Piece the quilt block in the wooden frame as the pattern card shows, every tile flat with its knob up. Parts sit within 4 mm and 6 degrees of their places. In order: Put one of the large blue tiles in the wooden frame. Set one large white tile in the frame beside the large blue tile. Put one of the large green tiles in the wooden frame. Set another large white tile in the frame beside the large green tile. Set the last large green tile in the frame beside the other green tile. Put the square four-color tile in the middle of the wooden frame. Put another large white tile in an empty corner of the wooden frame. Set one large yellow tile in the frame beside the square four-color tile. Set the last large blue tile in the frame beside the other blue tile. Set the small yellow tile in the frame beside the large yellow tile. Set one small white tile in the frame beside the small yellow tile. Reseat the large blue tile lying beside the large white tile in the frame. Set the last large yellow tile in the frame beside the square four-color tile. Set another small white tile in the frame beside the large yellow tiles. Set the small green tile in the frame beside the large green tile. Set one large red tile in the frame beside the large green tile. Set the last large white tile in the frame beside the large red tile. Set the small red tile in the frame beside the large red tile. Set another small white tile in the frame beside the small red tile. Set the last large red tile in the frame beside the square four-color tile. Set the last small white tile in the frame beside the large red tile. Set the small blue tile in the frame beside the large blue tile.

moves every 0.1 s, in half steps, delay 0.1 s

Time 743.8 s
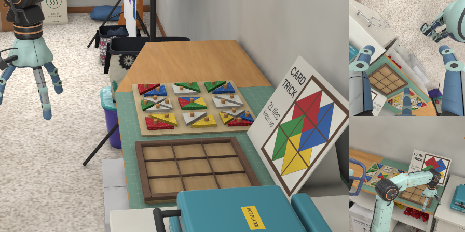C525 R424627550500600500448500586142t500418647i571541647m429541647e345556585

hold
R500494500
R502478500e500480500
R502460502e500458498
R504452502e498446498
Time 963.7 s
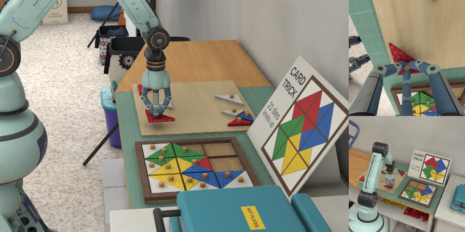C525 R488690678500600500588500452008t500488646i511506646m490506646e434561665

R561484441t500511495m514492492
R577496425i485492491
R587500415t500511494i484491490m514492491
R589502413t500512493i483491489m516491490
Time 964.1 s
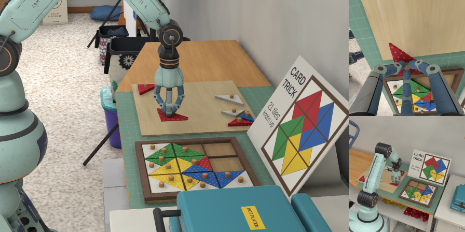C525 R501685666500600500588500452008t500489646i511506646m490506646e438563659

R589502413t500513493i482490489m517490489
R589502415
R583504419
R571508429
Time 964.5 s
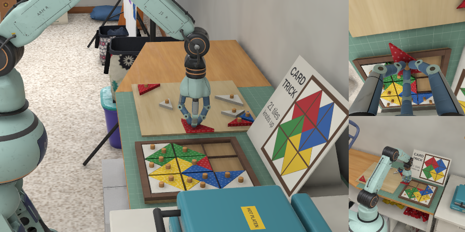C525 R520685647500600500588501452008t500489646i511506646m490506646e449574650

R557514445
R540520461
R524524478
R512526490
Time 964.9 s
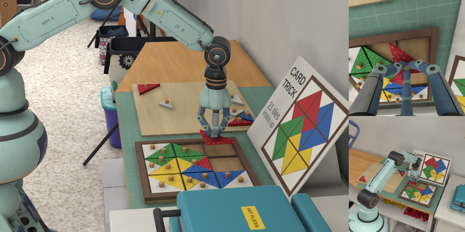C525 R533688635500600500588500452008t500489646i511506646m490506646e457585644

R504520498
R500512500
hold
R500504502
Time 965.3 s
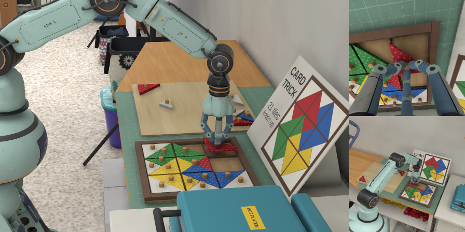C525 R534692633500600500588500452008t500489646i511506646m490506646e458589643

hold
hold
hold
R498502502500502500500
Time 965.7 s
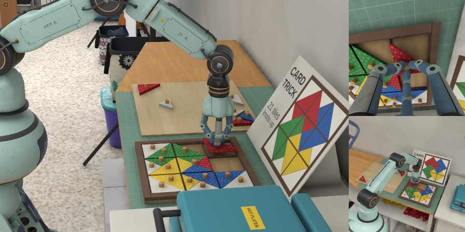C525 R534693634500600500588500452008t500489646i511506646m490506646e458589643

R498504504500506500500
R498504506
R500504504
R500506500
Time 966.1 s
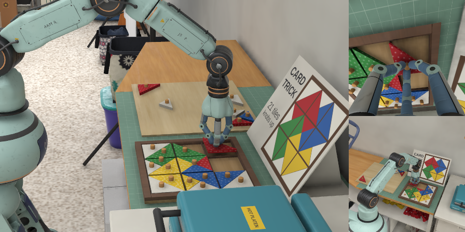C525 R534694634500600500586500450008t500489646i511506646m490506646e458589643

R500510500
R500512500
R500512500
R498512498
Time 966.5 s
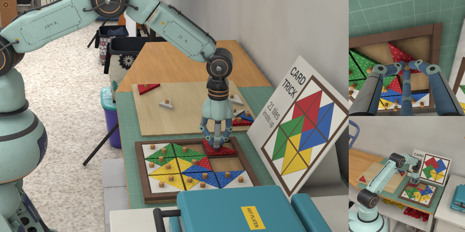C525 R534696634500600500586500450008t500489646i511506646m490506646e459590643

R498510498
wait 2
Rt500510495i486492492m513493492
Rt500503499i495497498m505498498
R500500500t500499500i501500500m499500500
Rt500497500i503502500m497502500
Rt500495500i504502500m496502500
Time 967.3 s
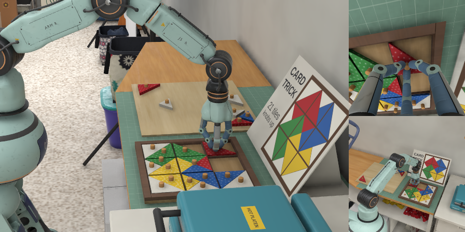C525 R534697634500600500586500450010t500488646i512507646m489506646e459591643

hold
Rt500497500i503502500
Rt500498500
Ri501501500
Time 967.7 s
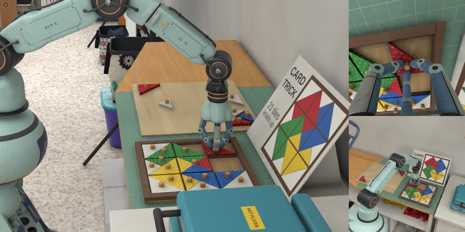C525 R534697634500600500586500450018t500483646i515509646m485508646e459591643

hold
R500496500
R500488500
R500480500m499501500
R500470504t500499500m498501500
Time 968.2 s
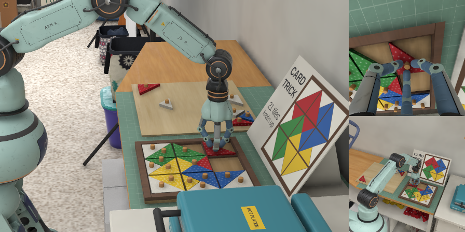C525 R534696634500600500586500450020t500482646i516509646m485508646e459590643

R502462512502502500500i501500500
R506464530502502498500
R511474552502502496500t500499501
R515486580502502494500i500500501
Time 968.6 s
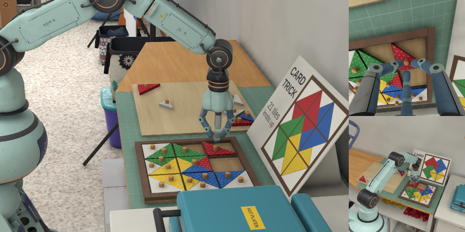C525 R534689637501600501586499449022t500482646i516509646m484509646e457586645

R519496600504502492500
R521500612504502492500
R521500616506502492500
R522500618506502490500
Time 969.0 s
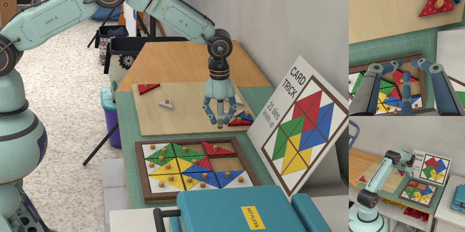C525 R538687658506600503585496448023t500481647i517509647m483509646e457586654

R522500618506502490500
R521500616506502492500
R524502618506502490500
R524502618506502490500
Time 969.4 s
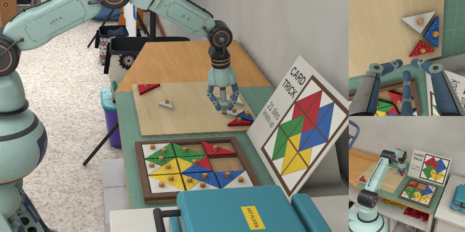C525 R543687683513599506584493446022t500481647i517509647m483509646e458590666

R522500620506502490500
R521500616506502490500
R521500614506502490500
R519502606506502492500
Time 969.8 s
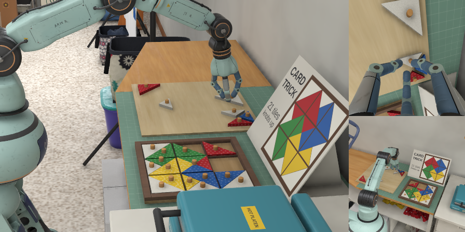C525 R549687709520598509582489444022t500481647i517509647m483509646e459598678

R519502596506502492500
R515504574504502494500
R511506554502502494500
R506508530
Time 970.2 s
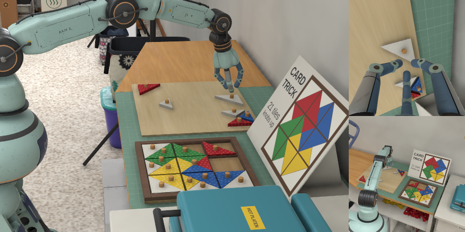C525 R553687730524596512581487443022t500481647i517509647m483509646e459611687

R502508514502500498500
R502508504
R502506502
R500506500
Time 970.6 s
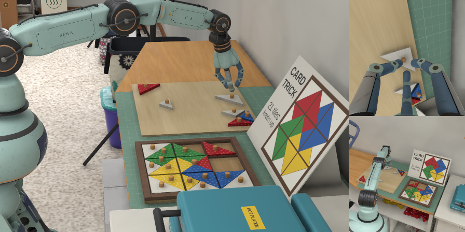C525 R554689734526596512580485442022t500481647i517509647m483509646e460616690

R500504500
hold
hold
hold
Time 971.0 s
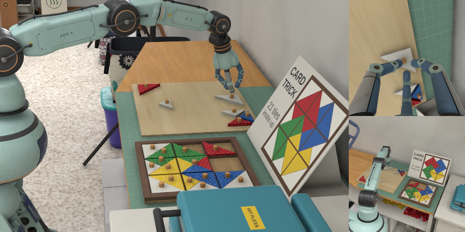C525 R554690734526596513580485442022t500481647i517509647m483509646e460616690

R500508500
R498518502
R498526504
R500530502
R500526500
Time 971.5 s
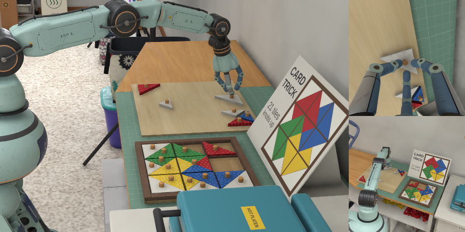C525 R553693734526596513580486442022t500481647i517509647m483509646e460618690

R500516500
R500508500
hold
Rt500505500i495497500m504498501
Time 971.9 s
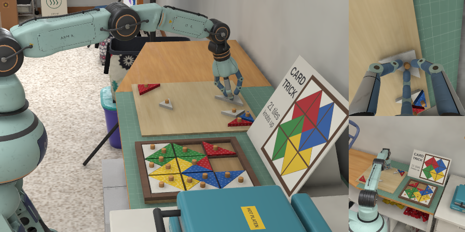C525 R553697735526596513580486442022t500481647i517509647m483509646e460620690

hold
Rt500505500i495497499m504498500
Rt500505500i494497500m505497500
Rt500505500i499499500m505497500
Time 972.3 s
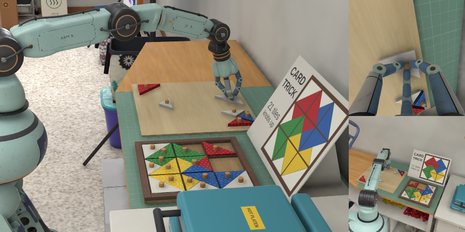C525 R554697734526596513580486442013t500486647i513507647m487507647e460620690

Rt500503500
Rt500502499i495497498m503499499
Rt500504498i492496496m504497497
R500502500
R494502498498500504500i494497497
R486502494496500508500
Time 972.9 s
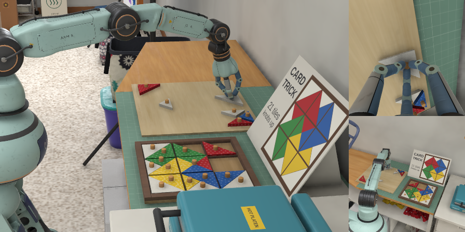C525 R553697734526596512580486442009t500488647i511507647m489506647e460620690

R476502488494500512500
R466502482492500516500
R460502481490500518500
R456502479490500520500
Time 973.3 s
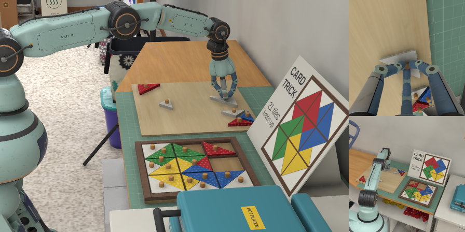C525 R548697732517598508581491443009t500488647i512507647m489506647e460619690

R458502481490500522500
R462502480490500520500
R470502484492500516500i495496498m505498497
R480502490496500510500t500503498i496497498m504499498
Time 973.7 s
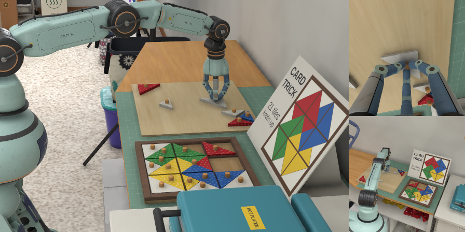C525 R539697727503600502582498443009t500488647i511507647m488506647e460618690

Rt500501499i499499499m502500499
R496502498498500502500t500499500i501500500m499501500
Rt500497500i503501500m497502500
Rt500495500i505502500m495503500
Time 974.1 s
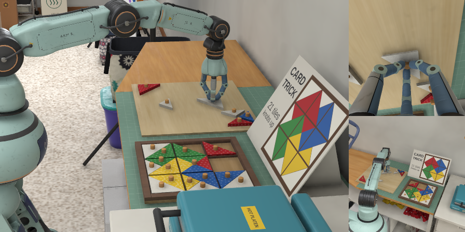C525 R537697727501600500582500443011t500487647i512508647m488506647e460618690

Rt500493500i507503500m495504500
Ri505503500m497503500
Rt500497500i502501500
hold
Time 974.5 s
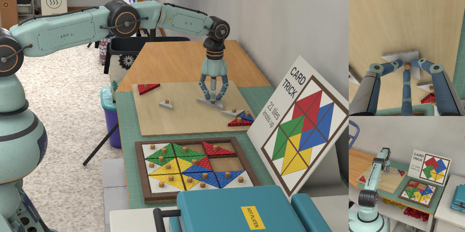C525 R537697727500600500582500443024t500480647i518510647m483510647e460618690

Ri499499500
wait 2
R500502500t500501500
R500504500t500506500i495498500m505497500
hold
Rt500506500i495497500
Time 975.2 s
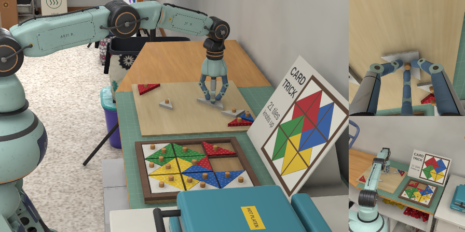C525 R537698727500600500582500443020t500483647i516509647m485509647e460618690

Rt500506500i495497500m505497500
Rt500506500i495497500m505497500
Ri500500499m505497499
Rt500505497i494496496m506497496
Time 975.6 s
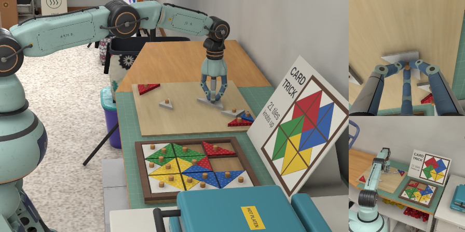C525 R537698727500600500582500443011t500488648i512507648m489507648e460618690

Rt500510494i487492492m513493492
Rt500515491i480488487m519489487
Rt500513492i482489489m516490489
R500498500t500513493m516490489
R500488500m517490489
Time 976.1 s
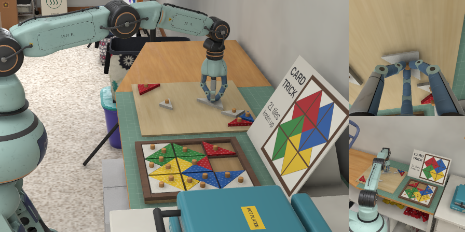C525 R537698727500600500582500443008t500490647i511507646m490506647e460618690

R500474498t500513493i482489489
R500460494
R502450486t500514492i481489488
R502454466m518490488
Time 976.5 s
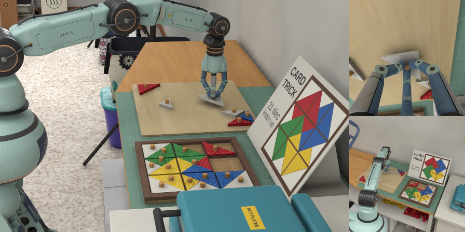C525 R537693726500600500582500443008t500489646i511507646m490506646e459615690

R503466440500498502500
R505480412
R505494388500496500500
R504500376500496500500
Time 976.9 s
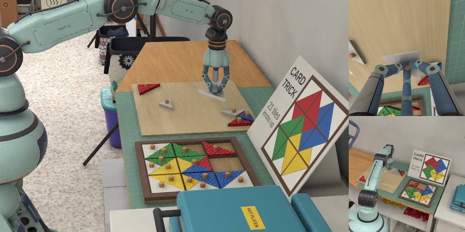C525 R537685713500600500583500444008t500490646i511507646m490506646e459603682

R506500368500496500500
R506500366
R506498366498496502500
R504498368498496502500
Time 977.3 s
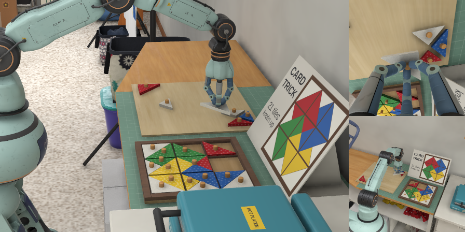C525 R539685685500600501584500446008t500490646i511507646m490506646e459593668

R504502372
R506504380500498500500
R505508394498496500500
R503514416
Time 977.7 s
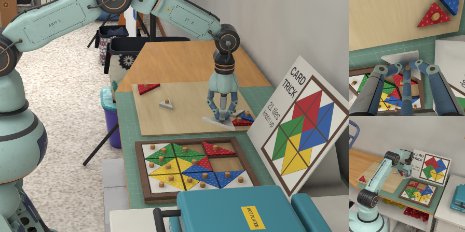C525 R540686657500600501586501448008t500490646i511507646m490506646e460590654

R503518440500498500500
R502524466
R500526484
R500520496498500500500
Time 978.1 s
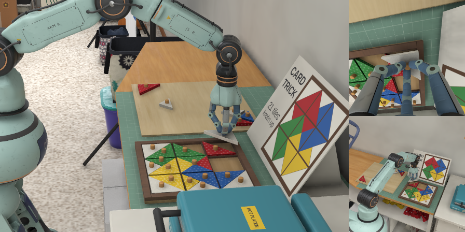C525 R540690643500600501586501450008t500490646i511507646m490506646e461593647

R500510500
R500506500
R500504500
hold
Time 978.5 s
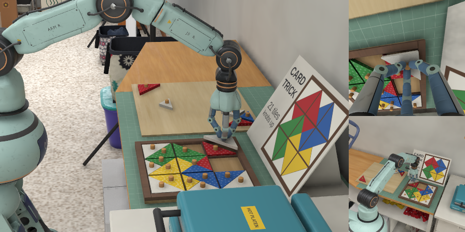C525 R540693643499600500586500450008t500490646i511507646m490506646e461594647

hold
R500504500
R498510498500502500500
R498512498
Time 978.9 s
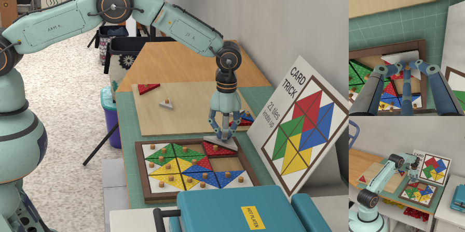C525 R540693643500600500586500449008t500490646i511507646m490506646e462595647

R500512498
R500512500
R500512500
R500510500
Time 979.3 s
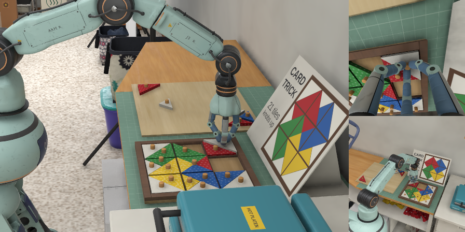C525 R540696642499600500586501449008t500490646i511507646m490506646e462596647

R500510500
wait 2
Rt500507497i490494495m510495495
R500502500t500499500i499500500m501500500
Rt500498500i502501500m498501500
R500500500t500496500i504502500m496502500
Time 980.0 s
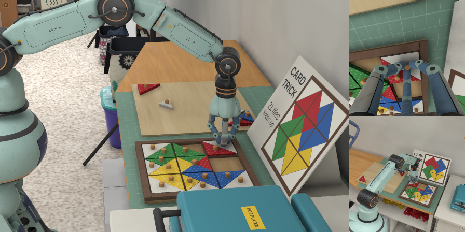C525 R540697642500600500586500449010t500488647i512507647m489506647e462597647

R500492500t500493500i506503500m494504500
R500480502t500492500i506504500m494504500
R502468504t500495500i502502500m496502500
R504462510t500499500
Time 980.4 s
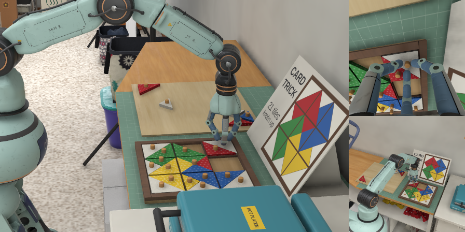C525 R540694643500600500586500449023t500481647i518510647m484510647e462595647

R508466528500500498500i499499500
R517472548
R525486570502500496500
R531496588502500496500
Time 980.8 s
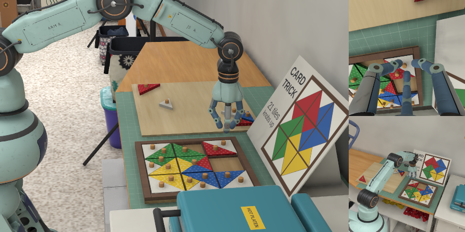C525 R543687650501600500586499449023t500481647i517510647m483510647e461593650

R535500598500500496500
R535502602500500496500
R533502596502500494500
R531502584
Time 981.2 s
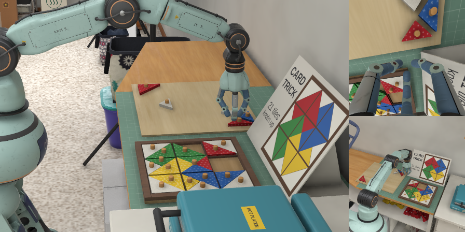C525 R550687671504600500586497449023t500481647i517510647m483510647e464602660

R525504566502500496500
R517508546
R510506526
R504508514
